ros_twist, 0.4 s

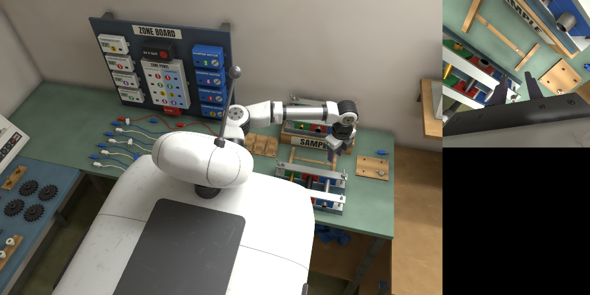R 708 -272 953, -1 1 -100, 79 -61 -1, 36. Base. Camera -195 -189 2034, 60 24 -76, 29 -95 -8

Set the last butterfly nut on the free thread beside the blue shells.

twist: {linear: {x: 0.050, y: -0.187, z: -0.024}, angular: {x: 0.00, y: 0.00, z: 0.72}}
gripper: {position: 0.036}
cmd_vel: {linear: {x: 0.000, y: 0.000}, angular: {z: 0.000}}
